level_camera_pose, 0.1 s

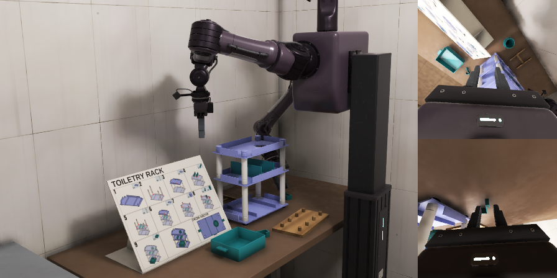R 309 642 2027, 28 83 -48, 86 0 50, 28. L -35 336 1724, 1 100 0, 1 0 100, 34. Base. Camera 685, -1 20 98, 100 3 0
R577661757528583452586500550028 L491584681501600500501500600034 B500500500

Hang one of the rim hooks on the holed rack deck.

R578664754528583452586500550028
